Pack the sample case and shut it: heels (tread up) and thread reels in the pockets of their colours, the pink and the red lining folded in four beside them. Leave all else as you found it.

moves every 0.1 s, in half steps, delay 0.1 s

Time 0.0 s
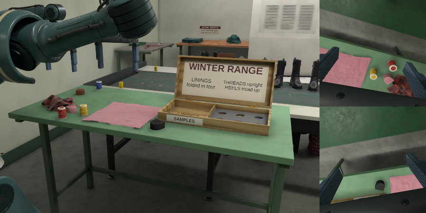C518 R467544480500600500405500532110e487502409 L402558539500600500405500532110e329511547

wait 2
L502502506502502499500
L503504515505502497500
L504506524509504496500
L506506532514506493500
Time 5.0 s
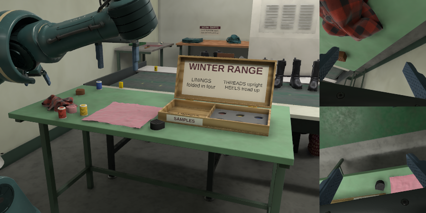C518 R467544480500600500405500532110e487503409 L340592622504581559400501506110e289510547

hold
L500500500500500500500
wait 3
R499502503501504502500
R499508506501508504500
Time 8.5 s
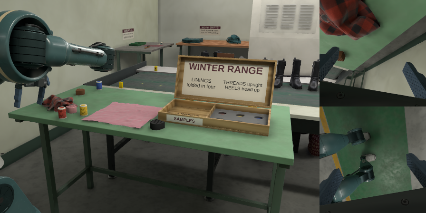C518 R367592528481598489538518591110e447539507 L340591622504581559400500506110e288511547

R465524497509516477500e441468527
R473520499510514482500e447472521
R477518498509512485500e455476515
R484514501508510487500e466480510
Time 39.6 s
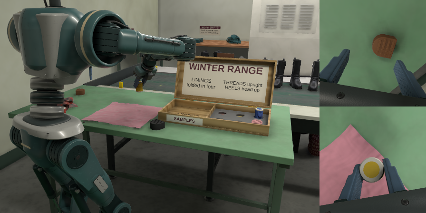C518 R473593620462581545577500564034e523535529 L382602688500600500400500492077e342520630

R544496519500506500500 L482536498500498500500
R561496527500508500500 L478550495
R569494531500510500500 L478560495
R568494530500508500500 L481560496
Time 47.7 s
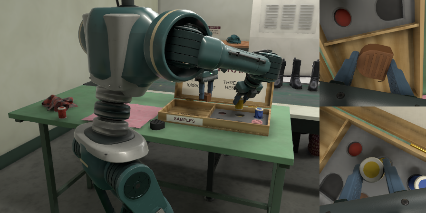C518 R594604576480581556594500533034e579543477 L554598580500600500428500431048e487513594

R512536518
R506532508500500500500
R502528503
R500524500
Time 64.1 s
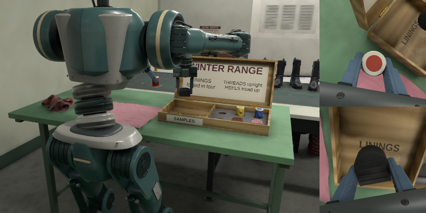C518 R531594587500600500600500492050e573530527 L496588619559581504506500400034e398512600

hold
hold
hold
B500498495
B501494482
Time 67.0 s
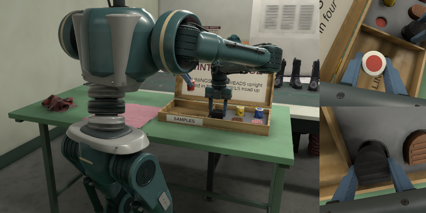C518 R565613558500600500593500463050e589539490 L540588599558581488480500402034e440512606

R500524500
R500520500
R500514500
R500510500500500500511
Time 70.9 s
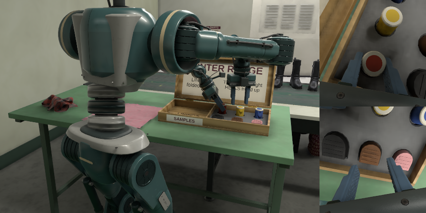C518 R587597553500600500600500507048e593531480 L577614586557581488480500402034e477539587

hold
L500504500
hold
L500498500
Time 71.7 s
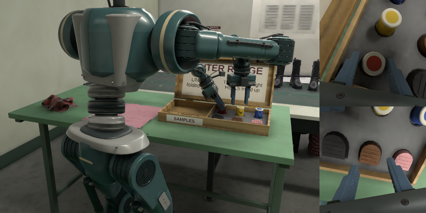C518 R587597553500600500600500507048e593531480 L577612587557581488480500402045e477538587

L462436515
L437450527e441440549
L411462539e419444556
R498500504 L393474544e403452552
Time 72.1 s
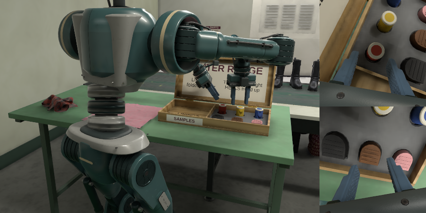C518 R587597553500600500600500507048e593531480 L565599592558581489480500402048e465524598

R488500515500492500500 L383478548
R477500530500484500500 L385480547
R458500556500470500500 L389482547
R443500581500460500500 L400484542
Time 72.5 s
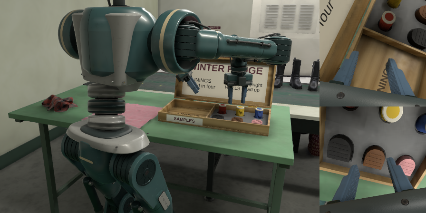C518 R582597560500600500598500519048e591531487 L540594602558581489481500402048e441517607

R434500592500454500500 L426488532
R434500589500454500500 L452492522
R449500567500464500500 L478496510
R466500544500476500500
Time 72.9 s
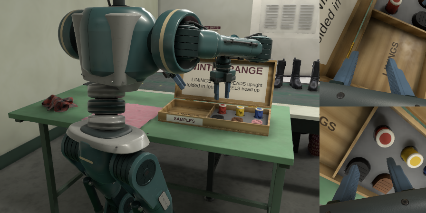C518 R570597578500600499588500548048e582532505 L529592607558581488480500402048e430517608

R484500520
hold
hold
hold
hold
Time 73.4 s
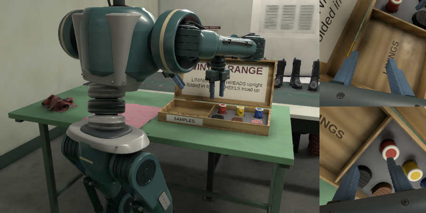C518 R568597580500600500585500552048e580532508 L529592606557581488480500402048e430517608

B500500501
B499501509
B497501522
R498498501 B496502539
R498498501 B494503553
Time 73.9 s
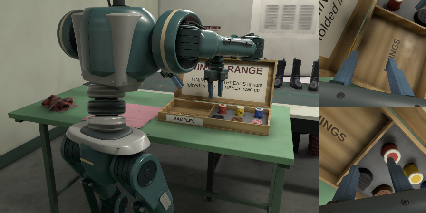C518 R565597583500600500584500554048e579532511 L525592608558581490483500401048e426517607

B493504564
B492504570
B492503572
B492503569
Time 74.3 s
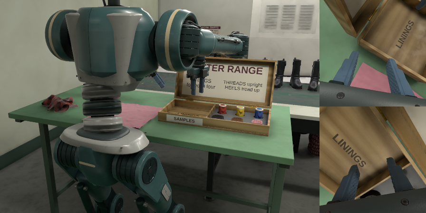C518 R543597598500600500573500568048e570532529 L500592615559581500501500400048e402517597

B493503564
B494503554
B495502541
B497502525
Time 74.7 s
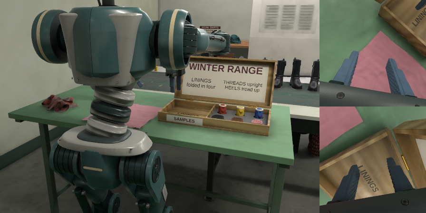C518 R516597609501600500558500582048e556532549 L470592618558581512521500402048e377517579

L502500499
hold
hold
hold
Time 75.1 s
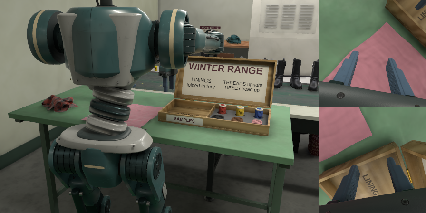C518 R512597610500600500555500583048e554532550 L466592618557581513523500403048e375517577

hold
hold
hold
R487508506500494500500 L492504506499506506500
R474516515500488500500 L479510516497512514500
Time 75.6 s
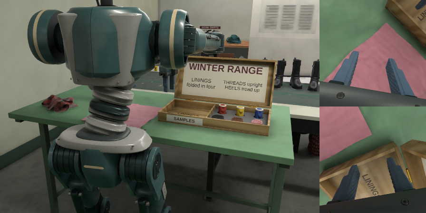C518 R512597610500600500555500583048e554532550 L466592618557581513523500403048e375517577

R456528524500480500500 L460522534498524526500
R445534529500474500500 L443530545496534538500
R448532527500476500500 L428538555498544547500
R464522519500482500500 L421538562503548551500
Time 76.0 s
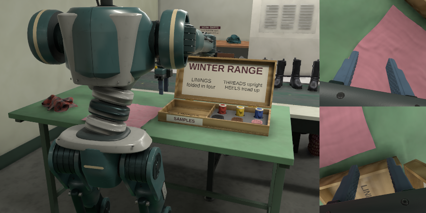C518 R504602615500600500544500590048e545535554 L458596624543590503508500400048e380519579

R483512511 L423536561507546551500
L432528557508540545500
L449522543508530533500
L467514529507520522500
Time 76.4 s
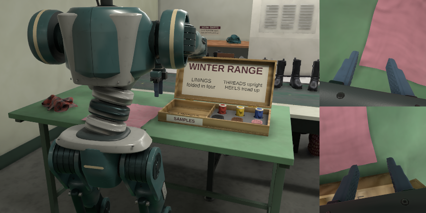C518 R499605618500600500536500593048e538537556 L443603636510599497476500403048e394522583

L486506514
L493502504502502503500
hold
L500500500
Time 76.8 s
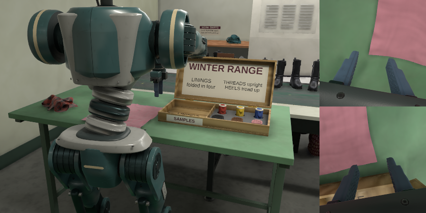C518 R500605618500600500537500593048e538537556 L438605640500600500467500406048e397524583

L500502500
R501510497 L499510498
R504522495 L496522498
R504540492 L495540496
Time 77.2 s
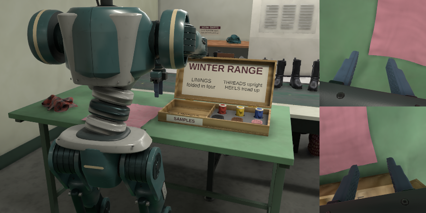C518 R500607617500600500537500593048e539538556 L438607639500600500467500406048e397525583

R506552491 L494554494
R504558492 L494558494
R504556495 L493556497
R502548496 L499548498
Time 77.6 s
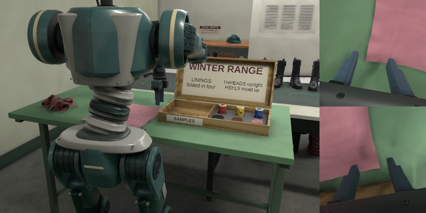C518 R501619616500600500537500593048e538544554 L437619638500600500467500406048e399532583

R502536499 L500536500
R500524500 L500524500
R499514498500498500460 L500514500500500500460
R498516497500498500460 L499514498500500500460
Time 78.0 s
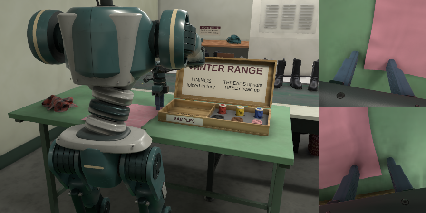C518 R501623616500600500536500593047e536546554 L437623638500600500467500406047e401535582

R497516492500500500460 L498514494500500500460
R498516489502502499461 L495514489500500500462
R498514487 L493514486
R497514485 L492514484e481488500
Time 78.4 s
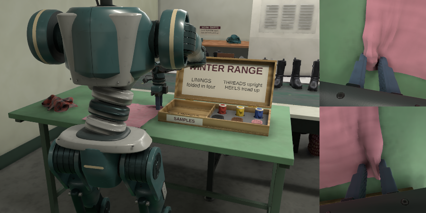C518 R500623614499600500536500593017e537546554 L436623636500600499467499406016e399535582

R497516485 L492514484
R497516485 L495514484
R497516488 L494514487
R499516491
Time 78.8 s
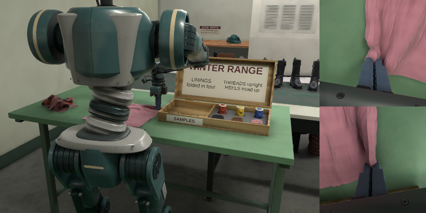C518 R499623611500600501537499593002e540546553 L436623634500600501467501406002e396532582

hold
hold
hold
R499506491 L494504492
R496494486 L492492488
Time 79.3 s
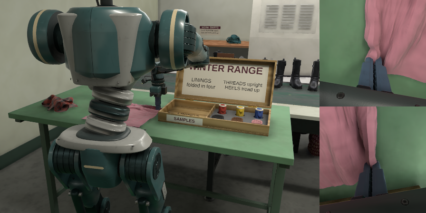C518 R499623611500600501537499593002e540546553 L435623634500600501467501406002e395531582

R490470481 L488468486500502500500
R483446475 L485444481
R480430466 L484428468500502500500
R476428456 L481426460
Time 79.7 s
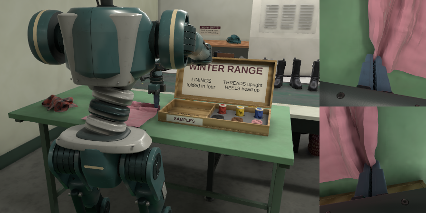C518 R496615606500600500537500593002e545541553 L433615630500600500466501406002e387522581

R474434446 L478434448500502500500
R469444434 L473444437
R469458427502500499500 L470460426502502499500e429472468
R470474422508500497500 L469474424506502498500
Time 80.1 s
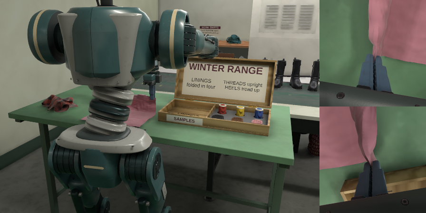C518 R490602594500600500536499593002e550535551 L428602618500600501465501406002e373513576

R470492422517498493500 L468492423516502495500e417502454
R471508423525498491500 L469508424525502491500e414516446
R471524431531500489500 L472526428530500487500e415536441
R473538434536500489500 L475538433534500487500e420550437
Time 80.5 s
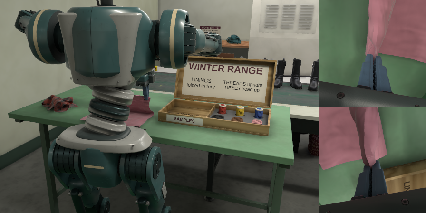C518 R485601579505599512535487593002e552534551 L422601604504599512464513407002e359513568

R475546440534500490500 L478546441534500487500
R479548447529500490500 L482548447530500487500
R481546457523502492500 L485546459525500491500e462554453
R486542468519500492500 L490542471519500492500e475546466
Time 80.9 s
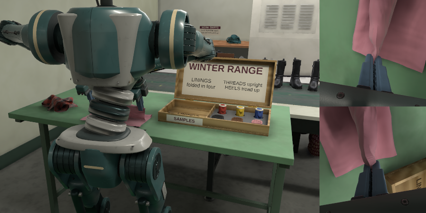C518 R480610567513593534533463587002e544540553 L417610591513593534467537413002e346523556

R491532482512500497500 L492532484513500494500e488530479
R496522491508500497540 L497520492508500497540e492518488
R501510497504500499540 L499510498504500499540
R500504500500500500539 L499504498503500501540
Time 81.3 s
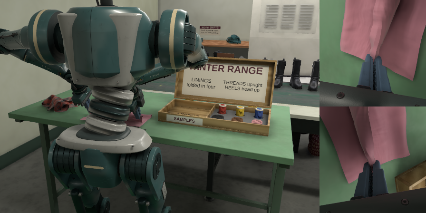C518 R478617562517588544532453582012e537547553 L416617586517588544468547417008e342531551

R500500500 L500500500500500500533
hold
hold
hold
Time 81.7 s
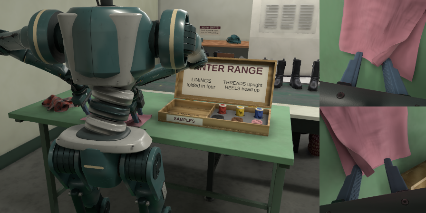C518 R478617562517588544532453582046e538547553 L416617586517588544469547418044e342531551

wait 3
R500498500 L500498500
R502492499498500501500 L497492499498500501500
R504482495494500502500 L493482500495500503500
R505466489489502505500 L490466499489500505500
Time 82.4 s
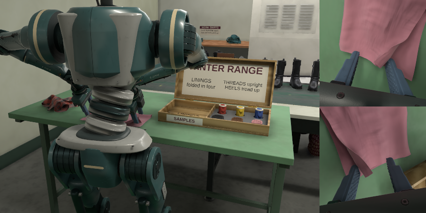C518 R478616562517589543532454583046e538546553 L415616586517589543468547417046e342531551

R505452485486506507500 L489452498484496505500
R502450484485516510500 L494448502484484508500
R493456486486528514500 L502454511482470509500
R481468486490544518500 L519468521483454511500e548480566
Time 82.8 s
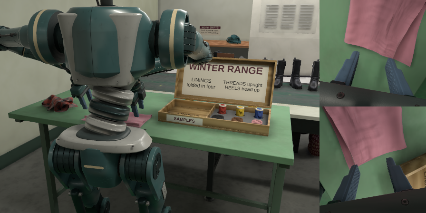C518 R478606559514594533541465584046e543542553 L414606586509593534473536410046e342526552

R472482487494558520500 L530482531485442510500
R467488490499566520500 L538490532485434510500
R464492493502568521500e469526501 L541494533485430510500
R462492494507568522500e467506508 L544494534484428508500
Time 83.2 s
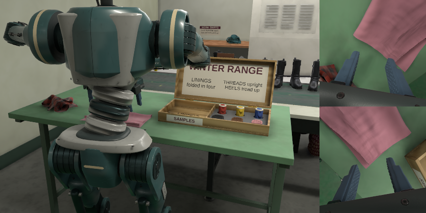C518 R473602556512596525572474564046e540547552 L419602592492597525506525403046e354524564

R462492494509566521500e464488514 L545494532484428505500
R458494499510566519500e457486514 L551494526485430503500
R453496505512564518506e450494511 L559496516483432499506
R439498516514562517500e434500510 L572500503482432498500
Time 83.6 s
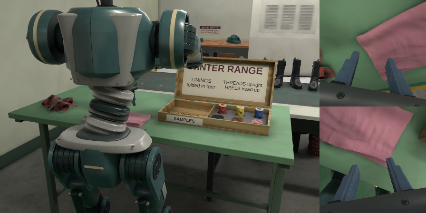C518 R465601556510596525596484521046e532547555 L429601598480598506553516417046e371525576

R427502524514558514500e421492511 L583504491482436495500
R424506531514550514500e420496505 L585506480486444493500
R430506532513540513500e430502499 L580508476489454491500
R447506525510528508500 L561506479493468493500
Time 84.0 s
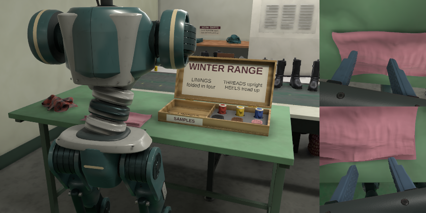C518 R451601560512595530597495478052e517546557 L445601597485598485585505448052e385529581

R466502518506516506500 L537504487495480496500
R484502508504508502500 L518502495498490497500
hold
R500500500 L500500500
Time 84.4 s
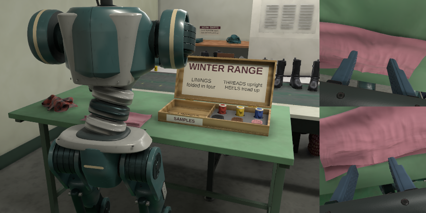C518 R443602565513593533593500463052e509547556 L455602594492597479593500464052e390532581

L500500500500500500500
hold
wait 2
R501500502
hold
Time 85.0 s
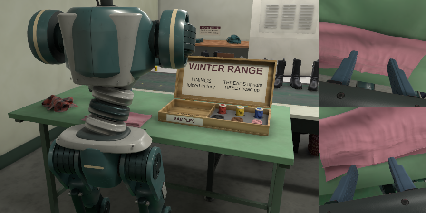C518 R443602565513593534593500464052e509547556 L455602594492597479593500464052e390532581

hold
hold
R502510503500498500504 L497510499500500500504
R503520508 L496520498500498500500
R504538514500496500500 L495538496500496500500
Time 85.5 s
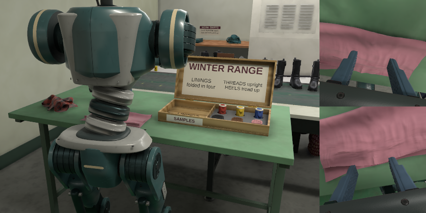C518 R443603565513593534593500465056e509547556 L454604594492597479593500464056e390532581

R505550518500496500500 L495550496500496500500
R507560517500496500500 L494560494500496500500
R504560514 L497562495500496500500
R503554508500498500500 L498556497
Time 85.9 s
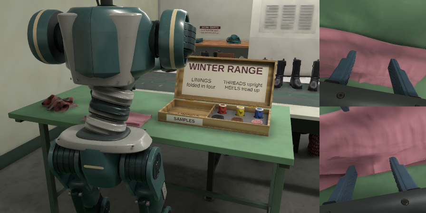C518 R444614569512593534594500467056e511550555 L453615593492597479594500467056e390537580

R502544503 L500544500
R500530500 L500530500
R500518500 L500520500
R498508501 L500508500
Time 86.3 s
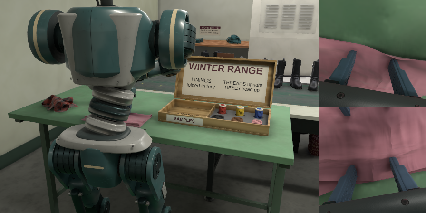C518 R445622569512593534594500467056e510554553 L453623593493597478595500467056e392542580

hold
hold
R500506500498500501490 L500508500500500500490
R500506500498500501490 L500508500500500500490
R500506500500500500490 L497508499500500500490
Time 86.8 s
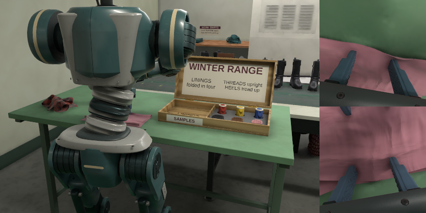C518 R445622569512593534595500467055e510555553 L453623593493597479595500467054e392542580

R500506500500500500490 L499506498500500500490
R502506499500500500490 L499506498498500501490
R503506501498500501490 L499506498498500501490
R503506501497500499490 L499506498500500500490
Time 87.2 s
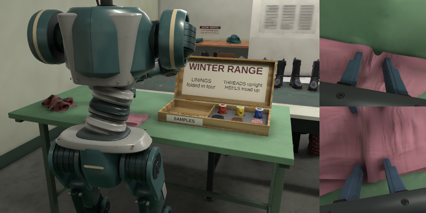C518 R445622569512593535595500467032e510555553 L453623593492597479595500467032e392542580

R501506502497500499490 L497506499500500500490
R500506500500500500490 L497506499500500500490
R503506501500500500491 L498506501498500501491
R503506501500500500492 L498506501498500501492
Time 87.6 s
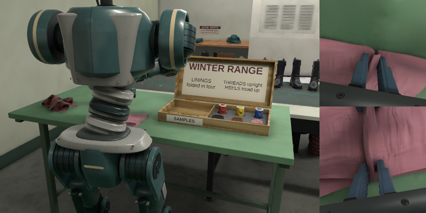C518 R444622569511593534595500468017e510555553 L453623593492598479594500467017e392542580

R500506500500500500495
R500506500499500498495
R500506500497500499500 L497506499500500500495
hold
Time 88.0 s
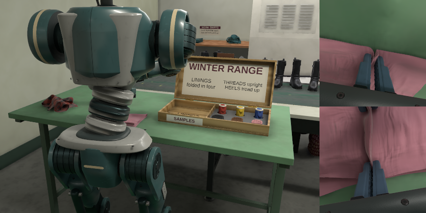C518 R445622570512593535595500468003e510554553 L453623593492597479594501467005e392542580

hold
R500506500500500500490
hold
hold
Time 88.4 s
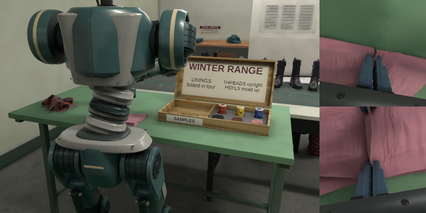C518 R445622570512593535595500468003e510554553 L453623592492597479594500467004e392542580

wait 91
R503492498497498502500 L500494500498498501500
R508476497496496501500 L502476499497494499500
R513446498494492502500 L504444499496490501500
R520422494491486501500 L507418496494486502500
